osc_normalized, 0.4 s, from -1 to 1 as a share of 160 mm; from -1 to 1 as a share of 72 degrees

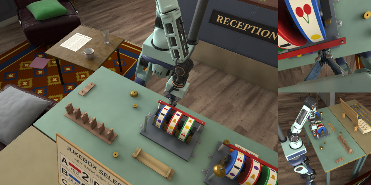R 319 194 55, 0 0 -100, -8 -100 0, 0. Base. Camera 941 278 855, -59 -27 -76, -46 88 5

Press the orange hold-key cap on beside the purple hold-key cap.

[-0.002, 0.000, 0.007, 0.000, 0.000, 0.000, 0.54, 0.000, 0.000, 0.000]
